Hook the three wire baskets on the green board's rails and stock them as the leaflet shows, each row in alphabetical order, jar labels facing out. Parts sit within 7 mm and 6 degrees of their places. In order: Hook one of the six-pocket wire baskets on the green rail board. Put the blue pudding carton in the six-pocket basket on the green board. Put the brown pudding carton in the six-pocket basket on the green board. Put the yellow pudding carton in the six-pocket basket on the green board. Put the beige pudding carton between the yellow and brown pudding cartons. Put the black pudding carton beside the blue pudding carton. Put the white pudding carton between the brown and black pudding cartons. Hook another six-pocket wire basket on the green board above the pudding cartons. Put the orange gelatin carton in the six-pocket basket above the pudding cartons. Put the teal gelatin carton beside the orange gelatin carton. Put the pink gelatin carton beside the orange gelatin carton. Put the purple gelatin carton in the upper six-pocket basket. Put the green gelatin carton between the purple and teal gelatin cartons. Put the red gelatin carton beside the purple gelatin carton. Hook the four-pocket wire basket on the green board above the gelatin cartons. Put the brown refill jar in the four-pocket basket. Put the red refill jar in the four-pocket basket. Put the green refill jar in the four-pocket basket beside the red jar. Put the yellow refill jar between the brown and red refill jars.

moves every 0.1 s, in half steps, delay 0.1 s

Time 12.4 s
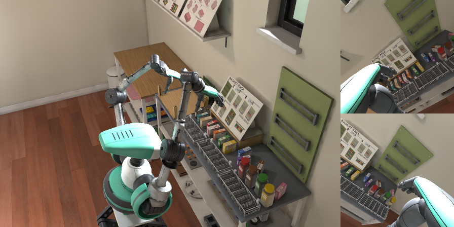C536 R535715565500600500592500540096t515488623i521606624m504606625r487607622l472604602e493734509 L497735634500600500408500460096t515512623i521394624m504394625r487393622l472396602e411742633

hold
B501500503
B502500510
B504500520
B506500530
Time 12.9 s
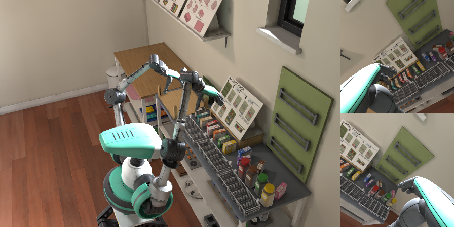C536 R535715567500600500591500542096t515488623i521606624m504606625r487607622l472604602e493734510 L496735635500600500409500458096t515512623i521394624m504394625r487393622l472396602e410742633

R500500502 L500500502 B508500540
B510500549
B511500557
B513500564
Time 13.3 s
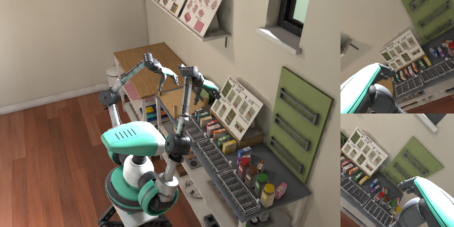C536 R533715582500600500585500553096t515488623i521606624m504606625r487607622l472604602e499734518 L485735644500600500415500447096t515512623i521394624m504394625r487393622l472396602e402742631

B514501571
B515501576
B515501579
B516500580
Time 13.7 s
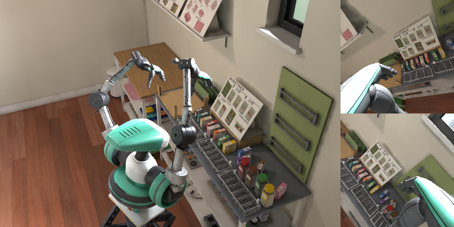C536 R526716605500600500572500570096t515488623i521606624m504606625r487607622l472604602e506734535 L466735656500600500428500430096t515512623i521394624m504394625r487393622l472396602e387742625

B517500581
B517501581
B516501579
B515500576
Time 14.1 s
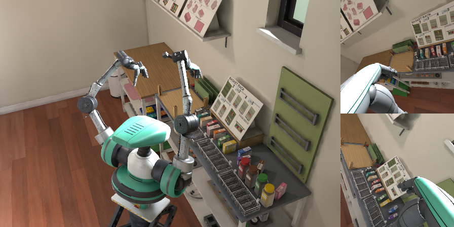C536 R513716628500600500553500585096t515488623i521606624m504606625r487607622l472604602e509734555 L442735663500600500447500415096t515512623i521394624m504394625r487393622l472396602e373742615

B514500571
B513501565
B511501558
B510500550
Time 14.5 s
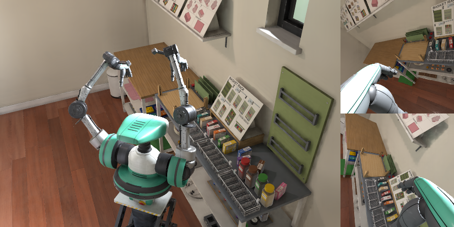C536 R497716645500600500535500594096t515488623i521606624m504606625r487607622l472604602e508734574 L421735665500600500466500406096t515512623i521394624m504394625r487393622l472396602e363742603

B508500541
B506500532
B504500522
B503500511
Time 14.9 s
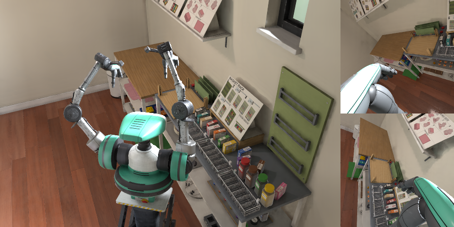C536 R486716653500600500524500597096t515488623i521606624m504606625r487607622l472604602e506734585 L408736664500600500476500403096t515512623i521394624m504394625r487393622l472396602e358742595

hold
hold
hold
hold
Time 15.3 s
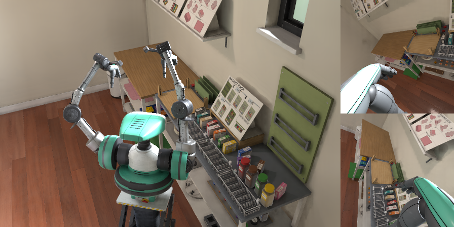C536 R485716654500600500523500597096t515488623i521606624m504606625r487607622l472604602e505734586 L407735664500600500478500403096t515512623i521394624m504394625r487393622l472396602e357742594

hold
hold
R508518499500498498500t500503501i500497501m500497500r500497500l500498501
R519538496500494498500t500508501i500492501m500491500r500491500l500494503
R531558491498492496500t500512501i500489501m500488500r500488500l500492504
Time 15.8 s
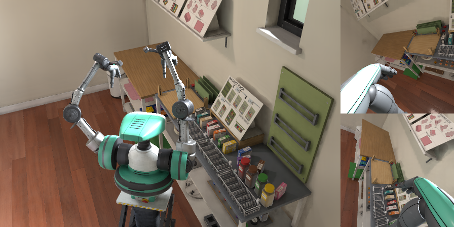C536 R486717654501600500522500598096t515488623i521605624m504606625r487606622l472604603e509734585 L407736664500600500478500403096t515512623i521394624m504394625r487393622l472396602e357742594

R539574490498490496500t500512500i500488500m500488500r500488500
R541586491498488496500t500504501i500499500m500499500r500495500l501495502
R541592491499488494500t500516501i500492501m500496500r500496500l501495502e607544494
R543596491499488492500t500501500i500501500m500501500e599554501
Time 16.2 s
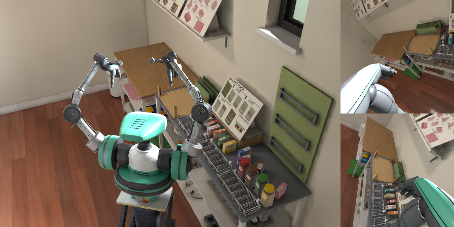C536 R494732653504600500515500599076t515502625i521592626m504593625r488592622l472595607e533737580 L408735664500600500478500403096t515512623i521394624m504394625r487393622l472396602e357742594

R545594491499488492500t500512499i500494500m500496500l500498501e587554492
R545594491499486494500t501521497i500489499m500493499e576550482
R544594489499486494500t500496499i500501499m500498500
R546594489499488494500i500504500m500499500e568564489
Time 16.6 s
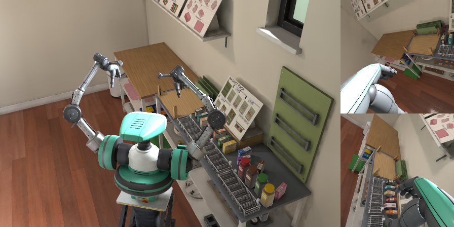C536 R503753651509600500506499600056t515516625i521585626m504589625r488590622l473592608e553748578 L407735664500600500478500403096t515512623i521394624m504394625r487393622l472396602e357743594

R545594491499488492500i500506500m500502500
R547594495499488492500m500501500
R547594493499488494500t500498500
R547594493499488494500
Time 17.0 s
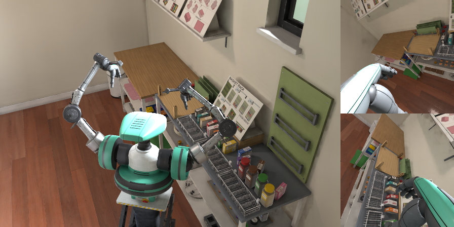C536 R514773649515599501497499600069t515505624i521589626m504589625r488590622l473592608e566762574 L407735664500600500478500403096t515512623i521394624m504394625r487393622l472396602e357742594

R547594493501488492500
R549592495501488492500e533556457
R551592496501488494500
R551592496501488494500
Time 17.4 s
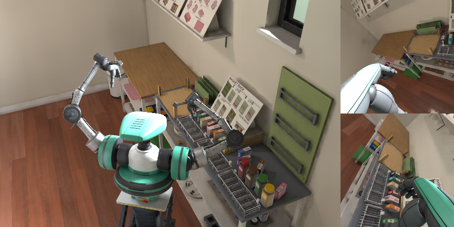C536 R524794648520598503488500599070t515504624i521589626m504590625r488590622l473592608e575775567 L408735664500600500478500403096t515512623i521394624m504394625r487393622l472396602e357742594

R549594495501488492500
R549592495501488492500
R549592495501488494500
R547594493503488494500
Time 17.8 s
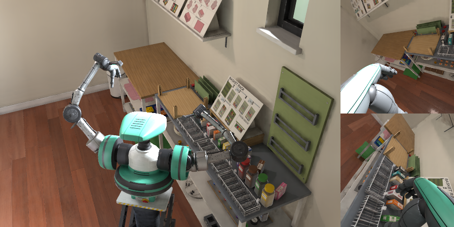C536 R535814648524597506479500598070t515504624i521589626m504590625r488590622l473592608e579788557 L408735664500600500478500403096t515512623i521394624m504394625r487393622l472396602e357742594

R546596487503488492500
R538596480503488492500
R531596473503486492500
R529590475503488492500
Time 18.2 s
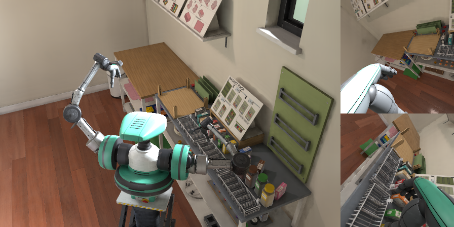C536 R544834646528595509470500595070t515504624i521589626m504590625r488590622l473592608e580799545 L408735664500600500478500403096t515512623i521394624m504394625r487393622l472396602e357742594

R528580481503490494500e487530454
R525564489500492496500e491524471
R521546494e496512481
R512526497
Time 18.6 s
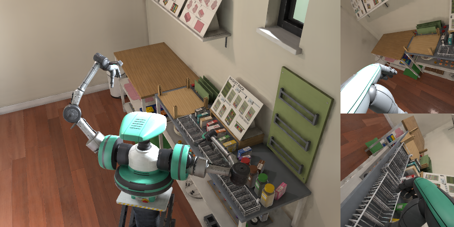C536 R550851642532594513462500593070t515504624i521589626m504590625r488590622l473592608e578806536 L407735664500600500478500403096t515512623i521394624m504394625r487393622l472396602e357742594

R504508498500500500500
hold
hold
hold
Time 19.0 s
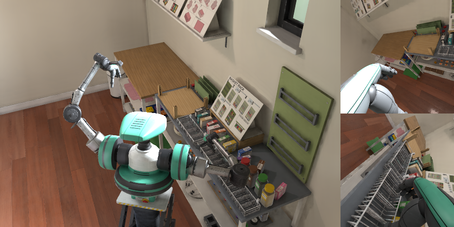C536 R552855641532594513462500592070t515504624i521589626m504590625r488590622l473592608e578806535 L407735664500600500478500403096t515512623i521394624m504394625r487393622l472396602e357743594

hold
R500514502
R500530502
R500544502
R500546502
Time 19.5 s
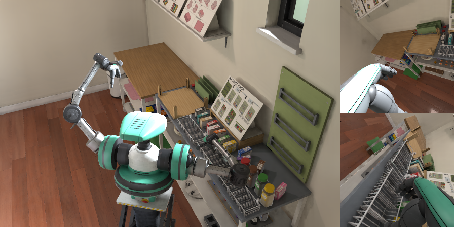C536 R552858642532594513462500592070t515504624i521589626m504590625r488590622l473592608e578806535 L407735664500600500478500403096t515512623i521394624m504394625r487393622l472396602e357743594

R500546500
R500540500
R498532500
R498522500
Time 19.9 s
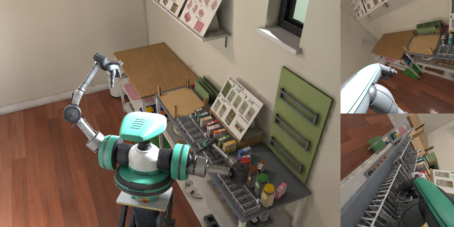C536 R552868642532594513462500592070t515504624i521589626m504590625r488590622l473592608e578805537 L408735664500600500478500403096t515512623i521394624m504394625r487393622l472396602e357743594

R500512500
R500504500
hold
hold
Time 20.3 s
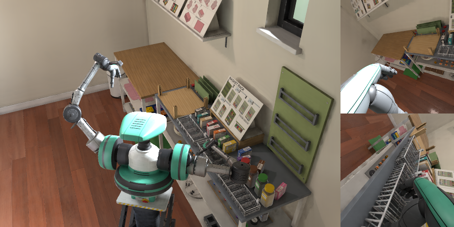C536 R552871642532594513462500592070t515504624i521589626m504590625r488590622l473592608e578805538 L407735664500600500478500403096t515512623i521394624m504394625r487393622l472396602e357743594

Rt500504500i500498500m500497500r500497500l500495501
Rt500506500i500496500m500495500r500495500l500493501
Ri500496500m500495500r500495500l500494500
Rt500505500i500496500m500495500r500495500l500495500
Rt500505500i500496500m500495500r500495500l500495500
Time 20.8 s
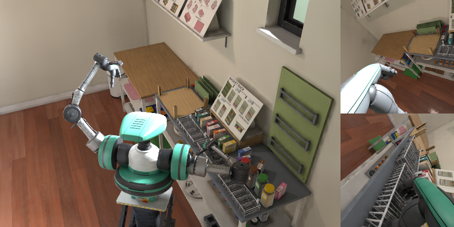C536 R552871642532594513462500592062t515509624i521586626m504585625r488586622l473585609e578805538 L407735664500600500478500403096t515512623i521394624m504394625r487393622l472396602e357743594

Ri500495500m500495500r500495500l500494500
Rt500504500i500495500m500495500r500495500l500495500
Rt500504500i500495500m500499500r500495500l500495500
Rt500504500i500495500m500501500r500495500l500495500
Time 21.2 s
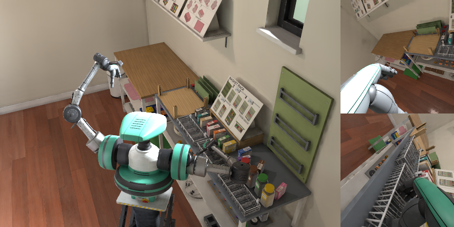C536 R552871642532594513462500592051t515514624i521580626m504580625r488580622l473578609e578805538 L407735664500600500478500403096t515512623i521394624m504394625r487393622l472396602e357743594

Rt500506500i500497500m500498500r500499500l500499500
Rt501520497i500491499m500494499r500498499l500502500
Rt502533492i500484497m500490498r500496499l500502500
Rt503535490i499481496m500490498r500495499
Rt503536489i499479495m500488497l500499500
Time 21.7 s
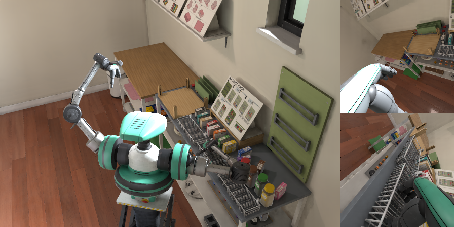C536 R552871642532594513462500592047t515517624i521578626m504579625r487577621l472576609e578805538 L408735664500600500478500403096t515512623i521394624m504394625r487393622l472396602e357743594

R500496502l500498500
R500480502
R500460500
R502438500
R504420504
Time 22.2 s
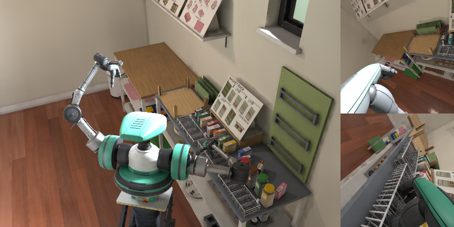C536 R552867642532594513462500592046t516518624i521579625m504579625r487575621l472574609e578805537 L408735664500600500478500403096t515512623i521394624m504394625r487393622l472396602e357743594

R507404507
R511394507
R518392504
R523394496
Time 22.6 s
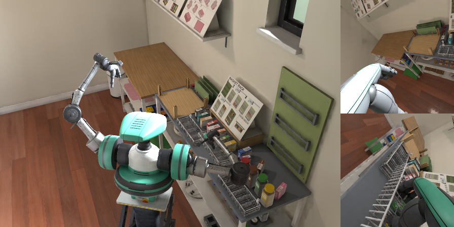C536 R554848643532594514462500592046t516518624i521579625m504579625r487575621l472574609e578804536 L408735664500600500478500403096t515512623i521394624m504394625r487393622l472396602e357743594

R534398488
R547406479t500535489i500478496m501487497r501497500
R563422473e494512485
R580440467e494518481
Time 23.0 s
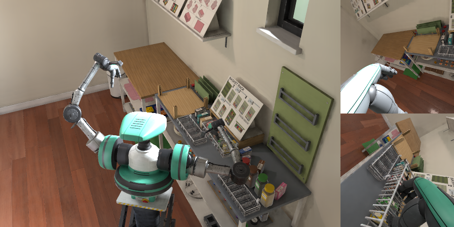C536 R560827641531594514461500592046t516518624i521579625m504579625r487575621l472574609e578803535 L407735664500600500478500403096t515512623i521394624m504394625r487393622l472396602e357743594

R593464462e491520475
R597484461e489520471
R599498461e489516473
R599510461e489516475
